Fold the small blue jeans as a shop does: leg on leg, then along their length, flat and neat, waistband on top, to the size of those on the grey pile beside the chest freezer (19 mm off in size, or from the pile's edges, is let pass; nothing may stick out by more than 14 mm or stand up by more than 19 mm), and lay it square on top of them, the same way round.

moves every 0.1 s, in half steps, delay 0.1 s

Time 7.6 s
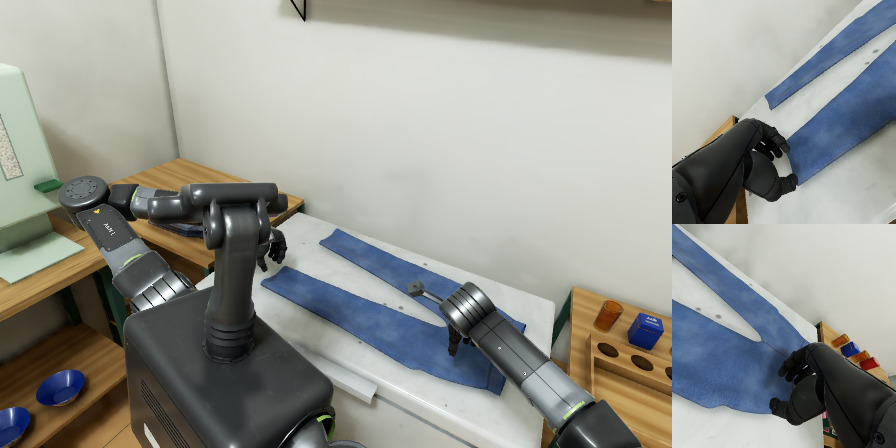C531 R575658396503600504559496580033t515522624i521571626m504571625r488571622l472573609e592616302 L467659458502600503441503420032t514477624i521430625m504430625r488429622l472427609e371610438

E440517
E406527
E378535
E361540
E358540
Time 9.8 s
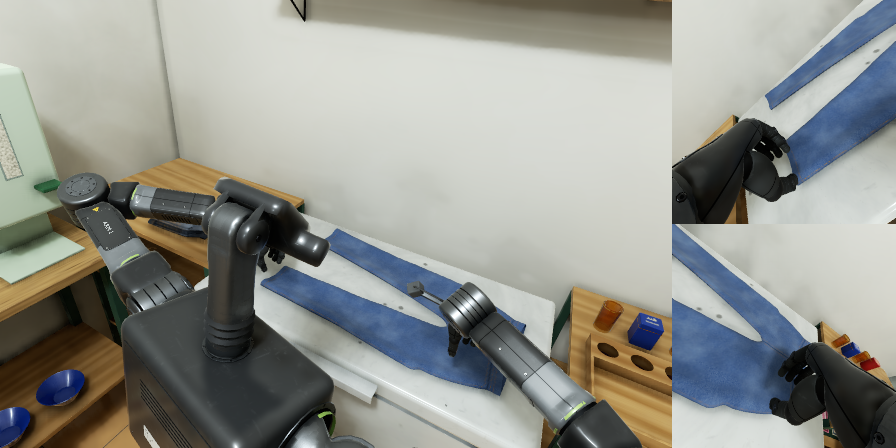C531 R575658396503600504559496581033t515522624i521571626m504571625r488571622l472573609e593616302 L466659458502600503441503419032t514477624i521430625m504430625r488429622l472427609e371608438

R514498469500508500500 L532498495502508499500 B500500517
R515498469500508500500 L532498496502508499500 B500500517
R514498472500506500500e496498468 L529498498500506500500 B500500516
R514498475500506500500 L526498498499506498500 B500500514
R511498478 L521498498499506498500 B500500512
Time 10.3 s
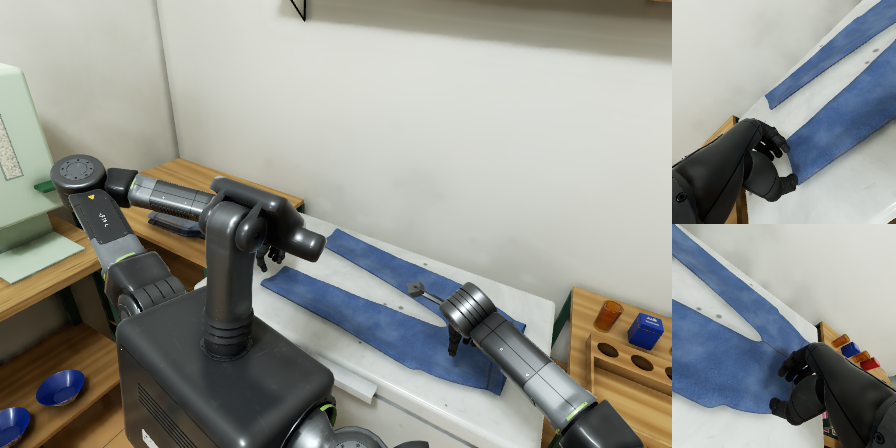C531 R575658396502600504559496581033t515522624i521571626m504571625r488571622l472573609e594617303 L466658458501600503441503420032t514477624i521430625m504430625r488429622l472427609e373596435

R507500483500504500500 L517498498 B500500509
R504498489 L511498499500502500500 B500500506
R502498495
hold
hold
hold
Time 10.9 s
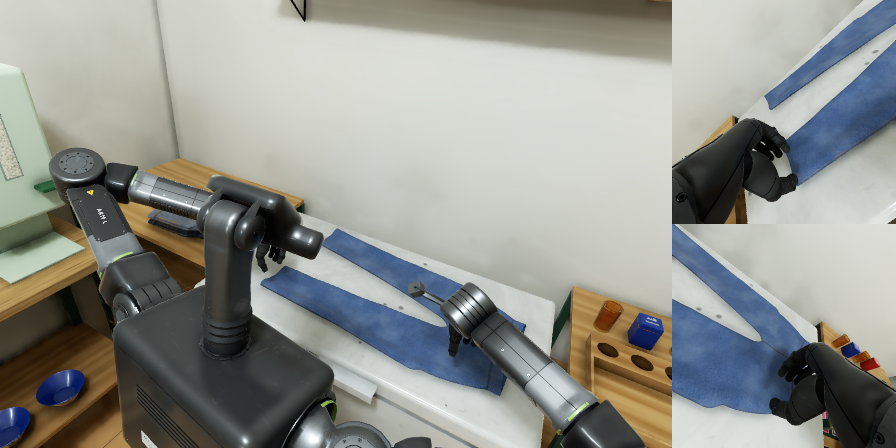C531 R575658396502600504559495581033t515522624i521571626m504571625r488571622l472573609e595617303 L467659458502600503441504420032t514477624i521430625m504430625r488429622l472427609e374592434

R505506496500498500500 L501506497
R510516493500494500500 L501514497
R515524489500490500500 L502524499500498500500
R516528488502488499500 L502528499502498499500
R518534487502488499500 L504532498502498499500
R520536486502488499500 L503534496502498499500
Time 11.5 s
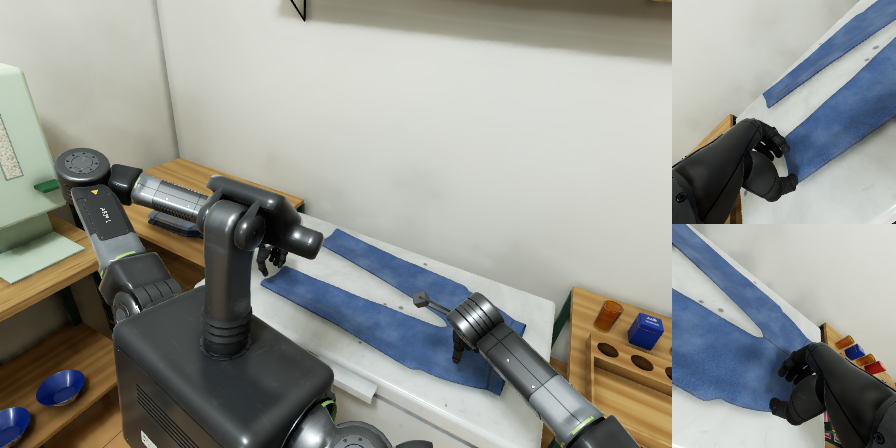C531 R578662395502600504554495584033t515522624i521571626m504571625r488571622l472573609e594620299 L467663458502600503441504419032t514477624i521430625m504430625r488429622l472427609e375593436

R521536483500486500500 L503536496
R519536484500486500500 L503536496502498499500
R520536486502488499500 L504534498
R519532489502488499500 L504530498501498497500
R515526490502490499500 L502526499
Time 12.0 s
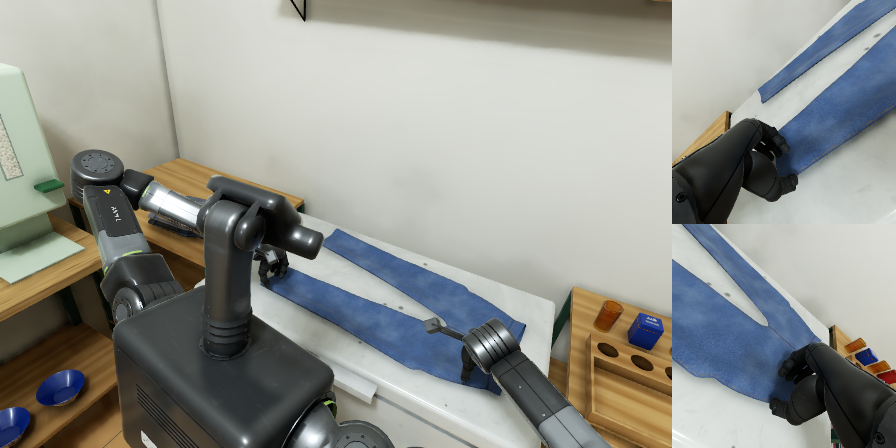C531 R583672391502600505544495589033t515522624i521571626m504571625r488571622l472573609e593625291 L468672458503600504442505418032t514477624i521430625m504430625r488429622l472427609e379595440

R511520490500492500500 L502520499
R506512493 L500512500
hold
hold
hold
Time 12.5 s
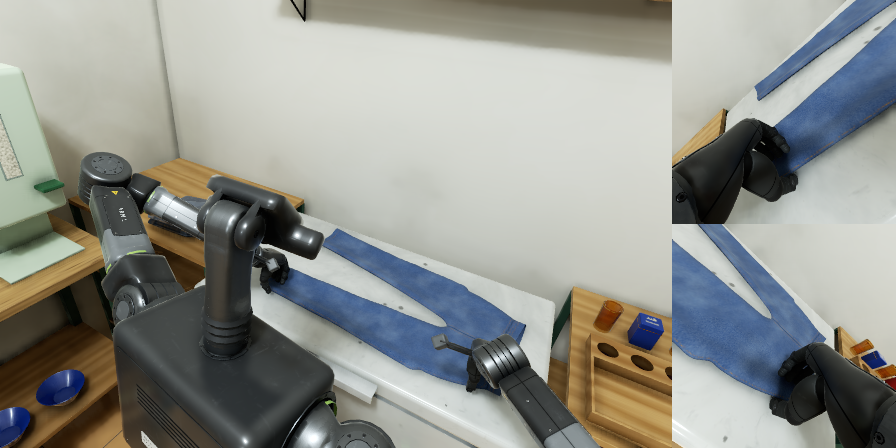C531 R585676390502600505539494592033t515522624i521571626m504571625r488571622l472573609e592626287 L469676458504600505443506418032t514477624i521430625m504430625r488429622l472427609e380597442

L499498498
hold
R498498501
hold
R498498501
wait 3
Le495514503
Le487540506
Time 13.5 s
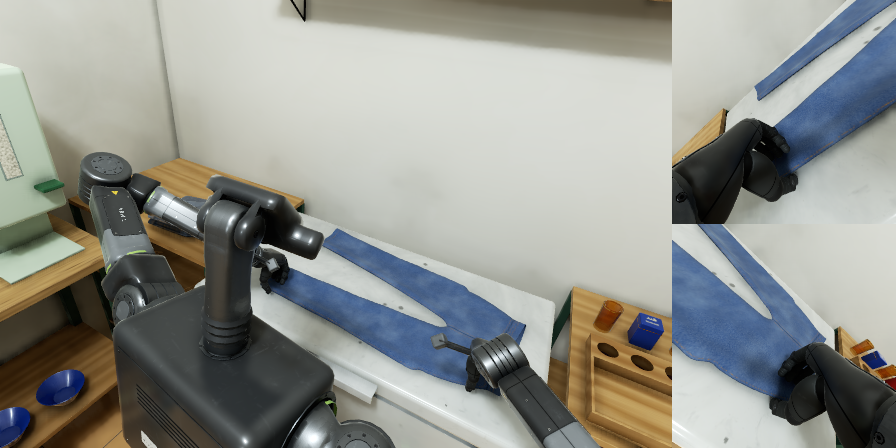C531 R585676390502600505539494592033t515522624i521571626m504571625r488571622l472573609e592626287 L469676458504600505443506418032t514477624i521430625m504430625r488429622l472427609e380597442

Le479556508
Le481560507
Le485556505
Le486552504
Le488550503
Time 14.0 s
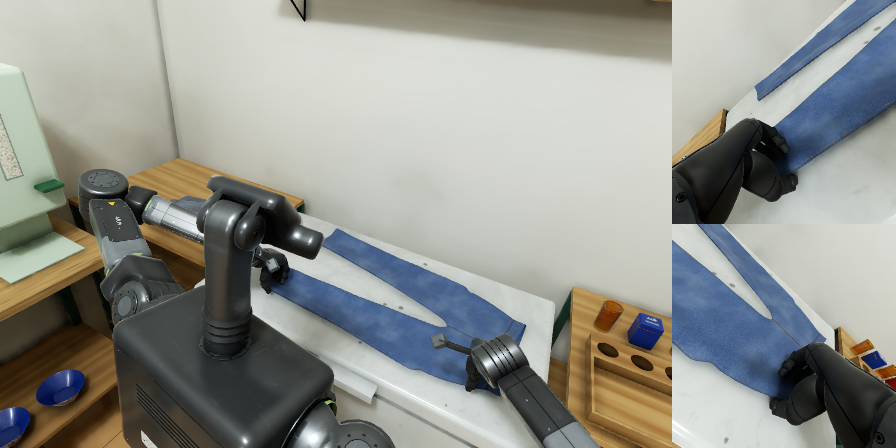C531 R585676390502600505539494592033t515522624i521571626m504571625r488571622l472573609e592626287 L469676458504600505443506418032t514477624i521430625m504430625r488429622l472427609e376609444

Le490542502
Le495536503
Le495532504
Re500498500 L500498500e496532502
Le499528503
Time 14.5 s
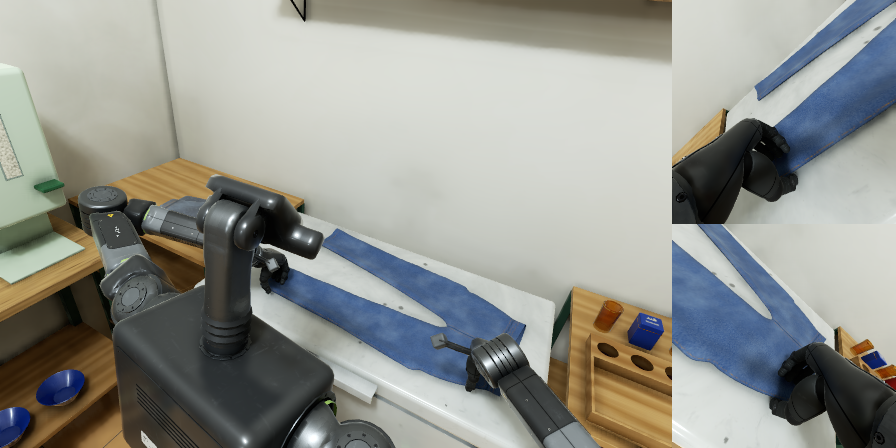C531 R585676390502600505539494592033t515522624i521571626m504571625r488571622l472573609e592626287 L469676458504600505443506418032t514477624i521430625m504430625r488429622l472427609e374619444

Le497522499
hold
hold
hold
hold
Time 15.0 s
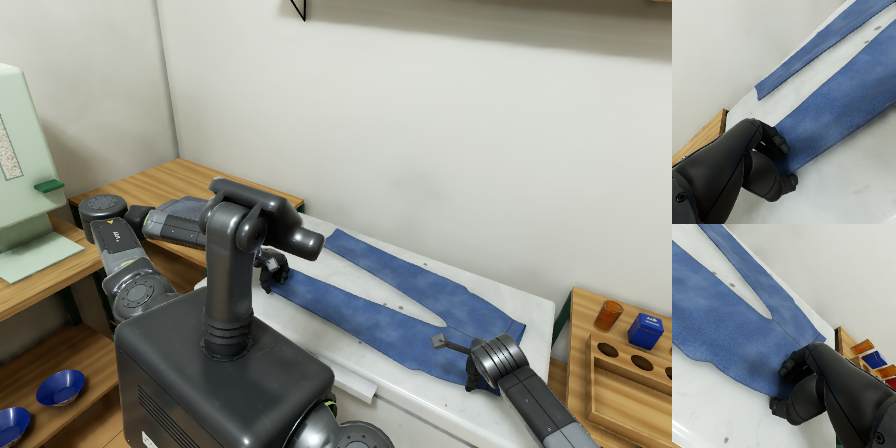C531 R585676390502600505539494592033t515522624i521571626m504571625r488571622l472573609e592626287 L469676458504600505443506418032t514477624i521430625m504430625r488429622l472427609e374623444

hold
L496494495
L493486490
L492470488
L493458490
L496450495e497478495
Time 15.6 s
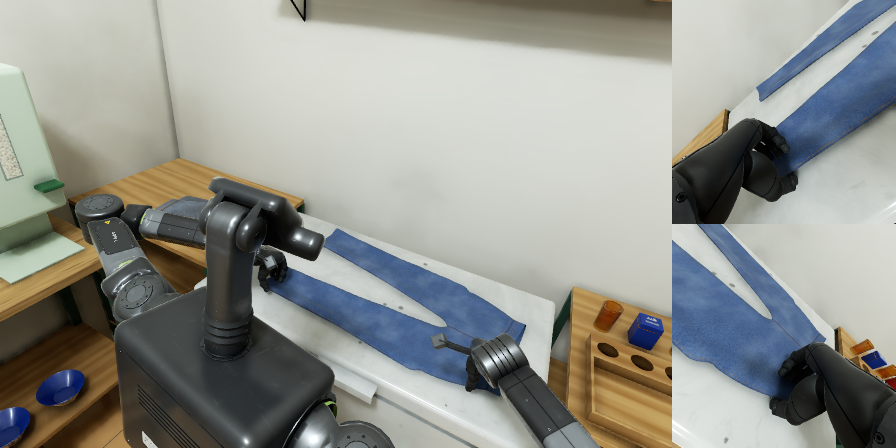C531 R585676390502600505539494592033t515522624i521571626m504571625r488571622l472573609e592626287 L468673456504600505443506418032t514477624i521430625m504430625r488429622l472427609e373623443

Re500490500 L499450498e501470497
L500458500e503472496
L499472498
L499480498
hold
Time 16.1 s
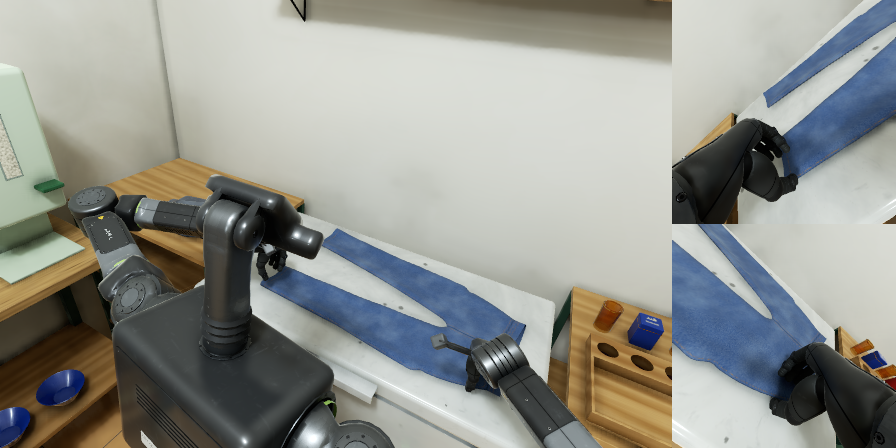C531 R585676390502600505539494592033t515522624i521571626m504571625r488571622l472573609e592625288 L467663456504600505443506418032t514477624i521430625m504430625r488429622l472427609e372618442

hold
hold
L500500500
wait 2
L496498502500498500500
L495498503503498501500
L491496504503498501500
L489496505503496501500e495498494
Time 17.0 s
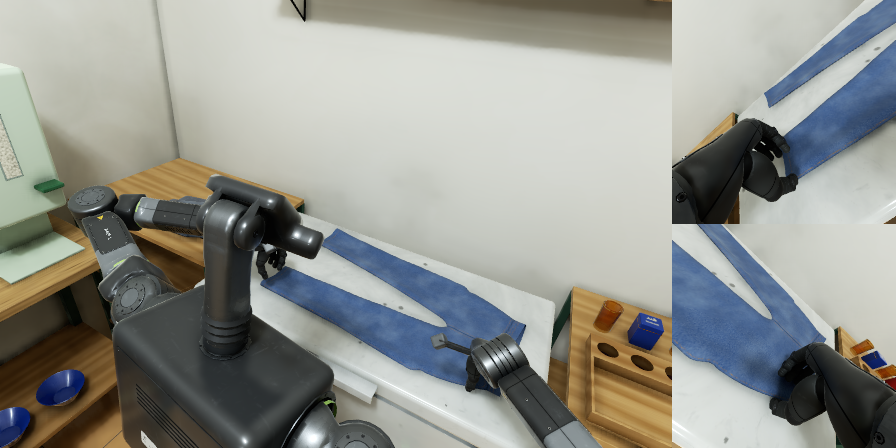C531 R585676390502600505539494592033t515522624i521571626m504571625r488571622l472573609e592625287 L467663456503600505444506418032t514477624i521430625m504430625r488429622l472427609e372618442

L487496506e493494490
L486496507501494502500e489494492
L482496509501494502500e490496489
L480498509501494502500e488498488
L480496509503494501500e485500487
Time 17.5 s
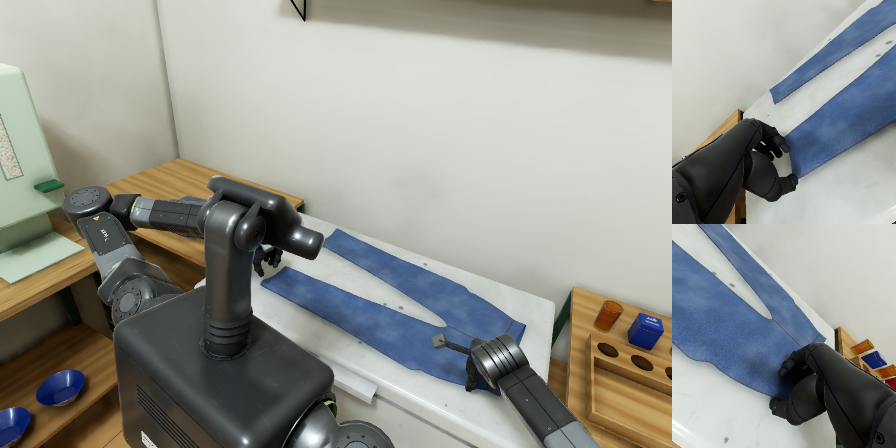C531 R585676390502600505539494592033t515522624i521571626m504571625r488571622l472573609e592626287 L464662458502600506447506416032t514477624i521430625m504430625r488429622l472427609e370617440

L478496510502492499500e486502485
L478498510500492500500e484506485
L478498510500492500500e487508486
L478498510500492500500e487508486
L479500508500492500500e485510487
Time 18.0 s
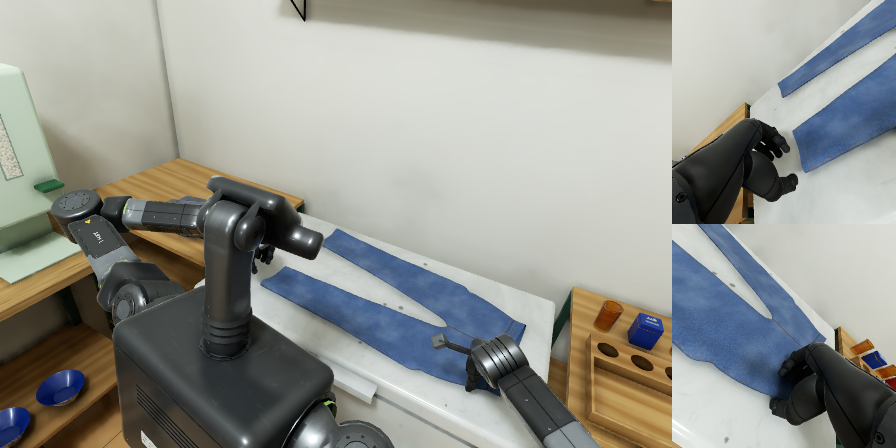C531 R585677390502600505539494592033t515522624i521571626m504571625r488571622l472573609e592626287 L458662461502600507452507413032t514477624i521430625m504430625r488429622l472427609e366618437

L480502505499492498500e486514485
L482502504499492498500e488516488
L486502504498494496500e490520489
Re502504499 L490502502496496497500e494520492
L494504501496496497500e493518494
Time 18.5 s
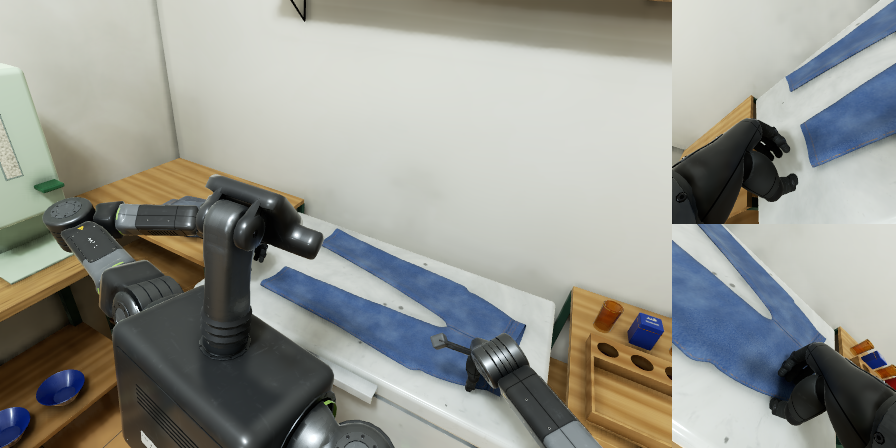C531 R585676390502600505539494592033t515522624i521571626m504571625r488571622l472573609e592625287 L454662462503600506458507410032t514477624i521430625m504430625r488429622l472427609e363622434

L497504499496498497500e497522499
L501504497496498497500
L505506496496500495500e499520498
L508506494e499490498
L512504492498502496500e499454494
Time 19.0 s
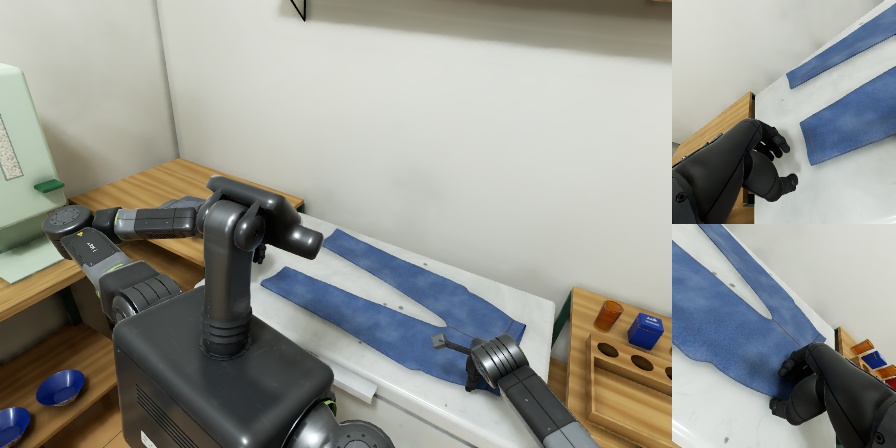C531 R585676390502600505539494592033t515522624i521571626m504571625r488571622l472573609e592626287 L454664462506600503460505409032t514477624i521430625m504430625r488429622l472427609e362626433

L514502493498504496500
Re499500498 L516502492498506496500e516578519
L518504491497506499500e522602527
L530500488499510498500e530594535
L537498485501514502500e536556538
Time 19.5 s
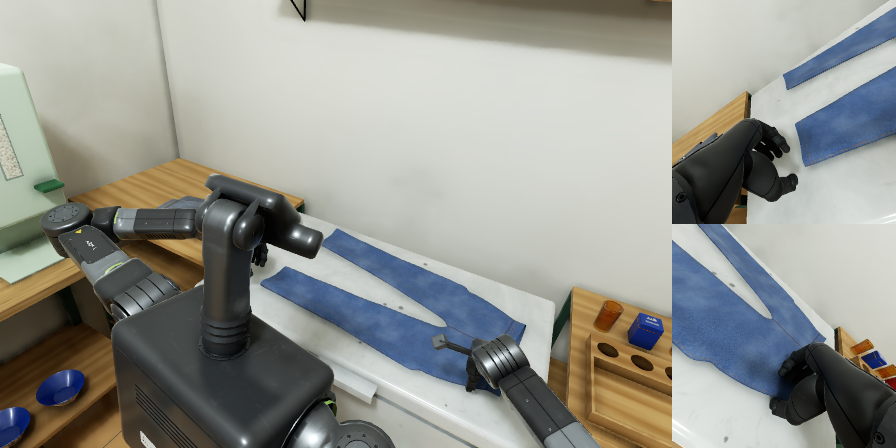C531 R585676390502600506539494592033t515522624i521571626m504571625r488571622l472573609e592626287 L455665461509600501459505409032t514477624i521430625m504430625r488429622l472427609e362626433

L539492484503514501500e536526534
L531494485501512502500e528512527
L522496490501508502500e520502519
L518498491502508504500e518498518
L515496495504508503500e516494515
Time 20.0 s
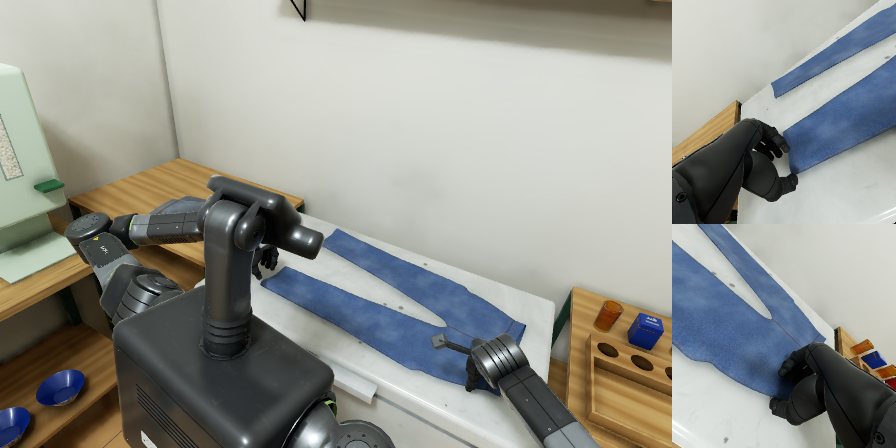C531 R585676390502600505539494592033t515522624i521571626m504571625r488571622l472573609e592626287 L463665458508600501451504413032t514477624i521430625m504430625r488429622l472427609e369633440

L514494493504506503500e516494515
L513496494503506501500e511496510
L511494495504506503500e511492510
L509496496e511494510
L507494497502504504500e509490509
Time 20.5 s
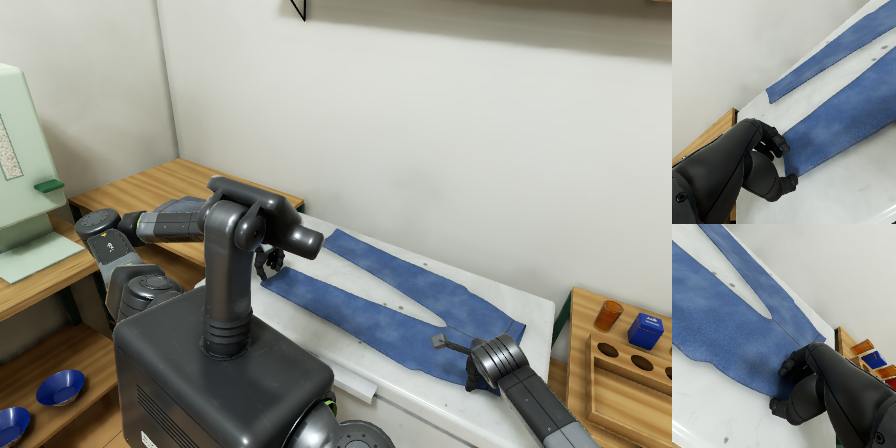C531 R585676390502600505539494592033t515522624i521571626m504571625r488571622l472573609e592626287 L466665457505600503446506416032t514477624i521430625m504430625r488429622l472427609e372632443

L505498496
L505496497503504501500
L504496498503502501500
hold
hold
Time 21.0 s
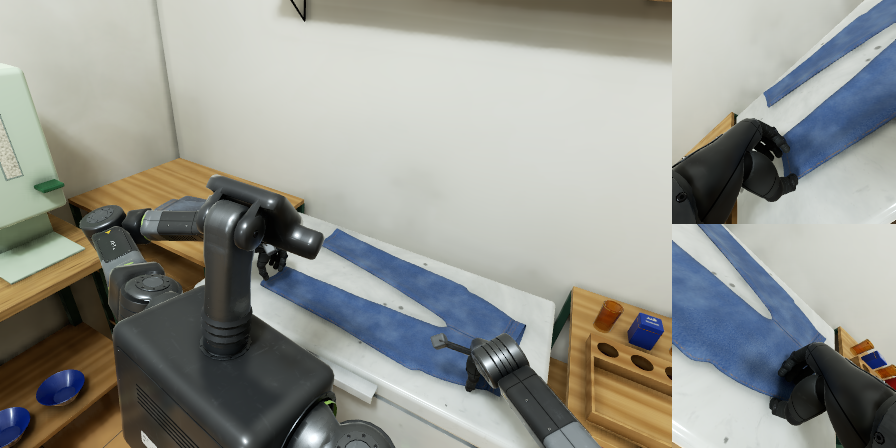C531 R585676390502600505539494592033t515522624i521571626m504571625r488571622l472573609e592626287 L468664456504600505444506418032t514477624i521430625m504430625r488429622l472427609e374631445

hold
hold
hold
L499500498
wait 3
L498506501
R499500498 L498516501
R499502498 L500524500
L500528500
